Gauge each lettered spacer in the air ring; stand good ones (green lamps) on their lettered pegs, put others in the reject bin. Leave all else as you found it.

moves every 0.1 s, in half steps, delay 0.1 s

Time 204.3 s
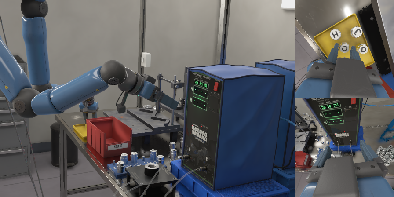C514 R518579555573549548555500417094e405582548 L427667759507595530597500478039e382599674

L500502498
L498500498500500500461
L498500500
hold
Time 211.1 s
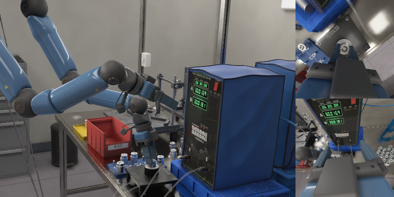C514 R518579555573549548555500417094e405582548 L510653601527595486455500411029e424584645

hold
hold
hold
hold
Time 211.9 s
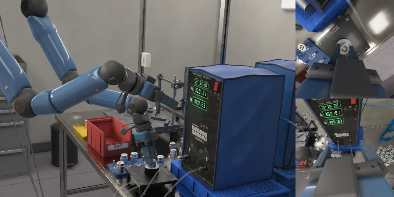C514 R518579555573549548555500417094e405582548 L510653601527595486455500411029e424584645

L496462503
L488442521498496500500
L473442545500490498500
L459448568500486500500
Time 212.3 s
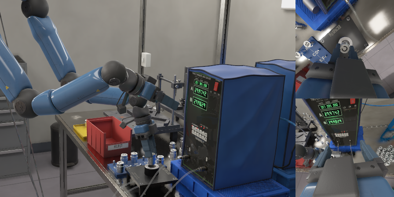C514 R519579555573549548555500417094e405582548 L507644606527595487458500409029e419588649

L454454583500482502500
L451462590500480502500
L450466592502480502500
L448468593502478502500
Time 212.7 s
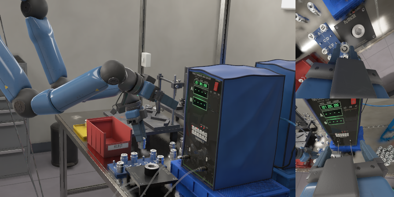C514 R518579555573549548555500417094e405582548 L496635625528596491471500404029e406594658

L446472593500478502500
L444476595500478502500
L443480596500476502500
L443484596502474502500
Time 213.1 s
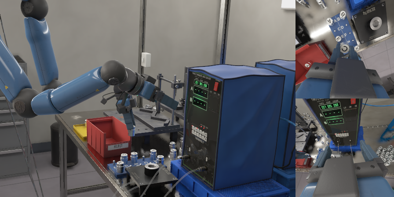C514 R518579555573549548555500417094e405582548 L484630646528596496487499401029e394598665

L443486596502474502500
L442486594500476502500
L440488594500476502500
L438492595500476502500
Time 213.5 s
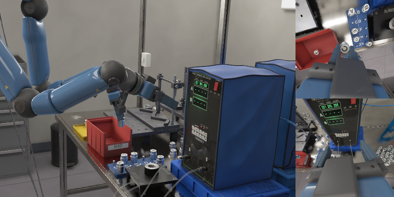C514 R518579555573549548555500417094e405582548 L471627667526596501506499400029e381600668

L440494592500476502500
L442496584501478504500
L448500574503480504500
L461500557502484502500
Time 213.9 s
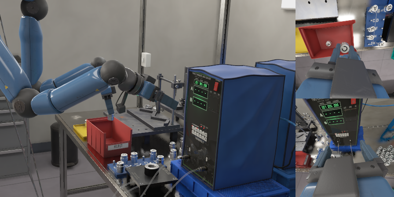C514 R518579555573549548555500417094e405582548 L459627685524597505522499402029e372599667

L474500540500488500500
L485500524
hold
L498498502502498500500
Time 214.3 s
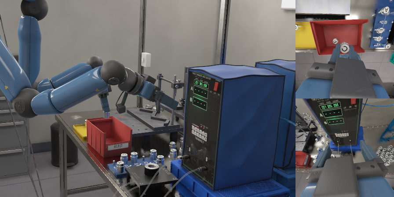C514 R518579555573549548555500417094e405582548 L455627691524597506527499404029e370599666

hold
hold
L503516504499500504500
L507538505498500509500
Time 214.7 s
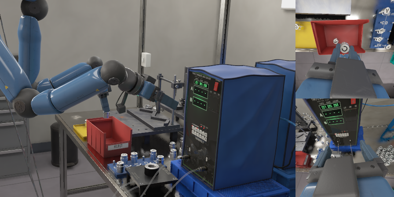C514 R518579555573549548555500417094e405582548 L455629691522597507528500404029e370599666

L509560506497500513500
L509574506495498513500
L509578504497498513500
L504578501496500511500
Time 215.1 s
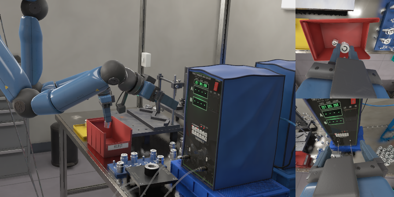C514 R518579555573549548555500417094e405582548 L457645692512599504529500404029e375600667

L500576500496500509500
L496570501498500509500
L496556499499500506500
L498544498499500504500
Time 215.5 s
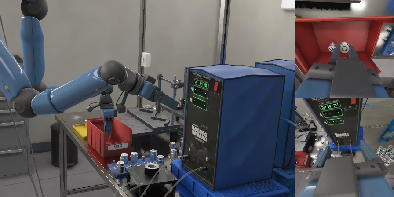C514 R518579555573549548555500417094e405582548 L457660692505600502529500404029e377600668

L498528500499500504500
L498516500
hold
hold
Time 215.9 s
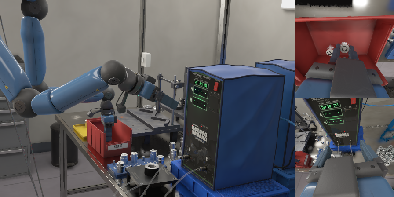C514 R518579555573549548555500417094e405582548 L457665692503600501529500404029e379600669

hold
L500500500
L500504500
L500506500
L500506498
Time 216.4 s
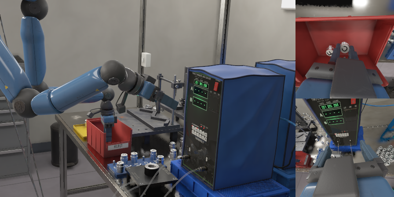C514 R518579555573549548555500417094e405582548 L457666692503600501529500404029e379600669

L500504498
hold
hold
L500504500
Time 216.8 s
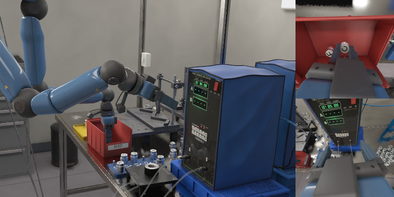C514 R518579555573549548555500417094e405582548 L457666692504600502529500404029e379600669

hold
L500504500498500500510
L500502500
L500500500
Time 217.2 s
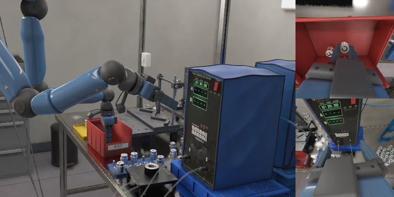C514 R518579555573549548555500417094e405582548 L457666692503600501529500404029e379600669

hold
hold
L498496498
L498486498
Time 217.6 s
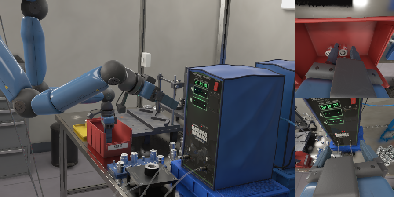C514 R518579555573549548555500417094e405582548 L457666692503600501529500404039e379600669

L498472500
L500450500502500498500
L502426502503500495500
L502410502502500491500
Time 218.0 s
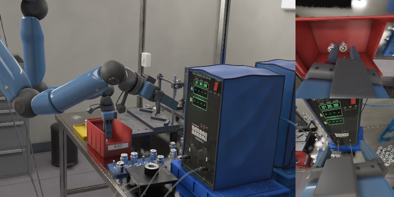C514 R518579555573549548555500417094e405582548 L457655692505600502529500404039e377600668

L504404501503500485500
L499410516505498487500
L491422545502492491500
L484440571501486496500
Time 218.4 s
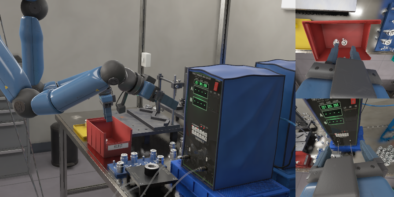C514 R518579555573548548555500417094e405582548 L457636697515599504531500405039e376600668

L480462588503480495500
L478482599503478495500
L477498603503476495500
L475510603505474495500
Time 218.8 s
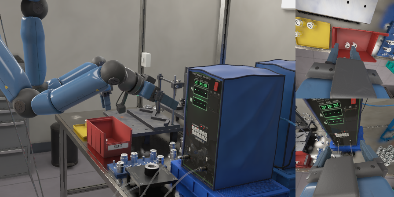C514 R518579555573549548555500417094e405582548 L452631717517598508546499411039e380600670

L472520600507472494500
L474532598505472495500
L477546593505472495500
L479558584507472494500
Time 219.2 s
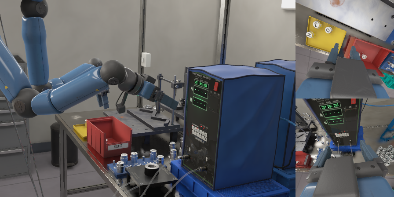C514 R518579555573549548555500417094e405582548 L447638739519597515564499423039e382599673

L481570576507472494500
L485572564505474497500
L488566552505478497500
L492554539505482497500
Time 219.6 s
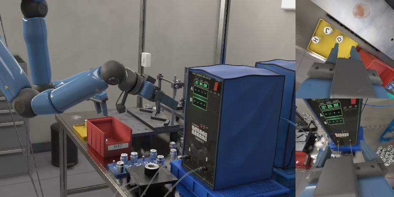C514 R518579555573549548555500417094e405582548 L443652753519596522577500436039e384599676

L494542528504488499500
L495526517502492500500
L498512509
hold
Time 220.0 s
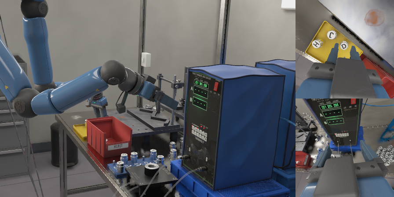C514 R518579555573549548555500417094e405582548 L442659757518595525581500442039e385599678

hold
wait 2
L500512498
L500526498
L498532500
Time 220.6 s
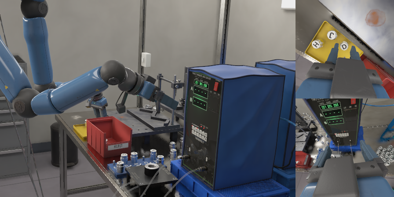C514 R518579555573549548555500417094e405582548 L442661757518595525581500442039e385599678

L498530500
L500524498
L500514500
L500506500
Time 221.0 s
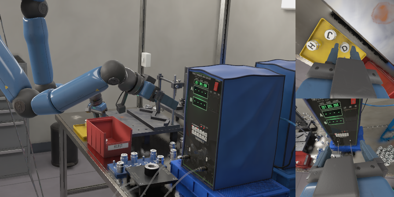C514 R518579555573549548555500417094e405582548 L442667757518595525581500441039e385599678

hold
hold
L500500500500500500461
hold
hold
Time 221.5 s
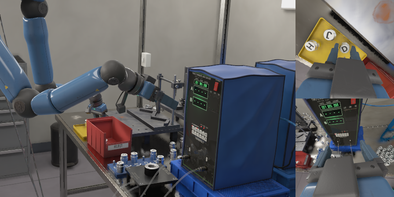C514 R518579555573549548555500417094e405582548 L442667757518595525581500441039e385599679

hold
hold
hold
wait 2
L498484500
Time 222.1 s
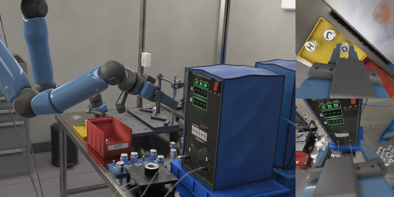C514 R518579555573549548555500417094e405582548 L442667757518595525581500441029e385599679

L498466500
L500444500
L502430498
L511420483502506500500
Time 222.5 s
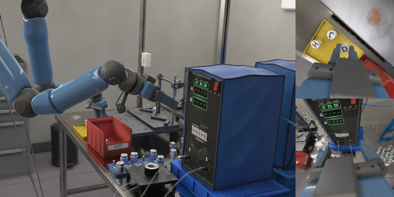C514 R518579555573549548555500417094e405582548 L442657757518595525581500442029e385599677

L524416466502512500500
L533416452500516498500
L539420441500520498500
L543426434502522500500
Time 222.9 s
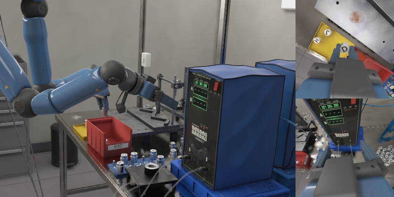C514 R518579555573549548555500417094e405582548 L449639747521595523574500432029e384599675

L546432427500524500500
L549440420500524498500
L550450416500524498500
L550464410500526500500
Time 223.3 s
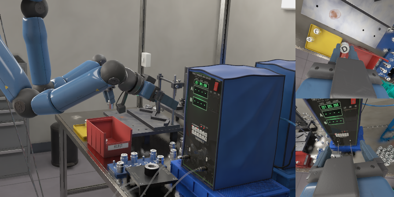C514 R518579555573549548555500417094e405582548 L459626730526595520561500421029e385599673

L552474405500528500500
L551486401498526500500
L551496401498526500500
L548504400498526498500
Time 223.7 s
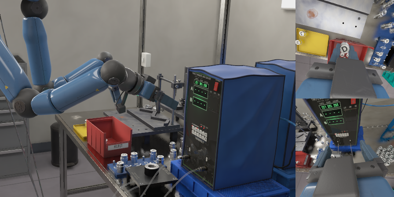C514 R518579555573549548555500417094e405582548 L470622708528595514544501410029e386599672

L546510400498526498500
L546514398498526500500
L546514398500526500500
L544516399500524500500
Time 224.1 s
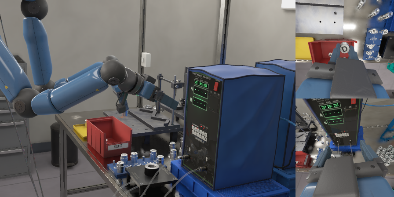C514 R518579555573549548555500417094e405582548 L480625686530595508526500403029e389599670

L542516397498524500500
L540514398498526500500
L540514398500526500500
L539514396500526500500
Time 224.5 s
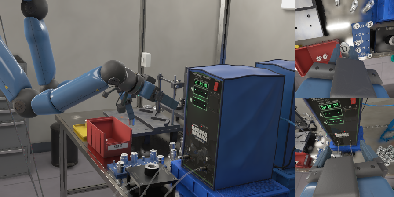C514 R518579555573549548555500417094e405582548 L489629664530595503507501400029e395598667

L539514396498526498500
L537514396498526498500
L535516396500526500500
L535518395500526500500
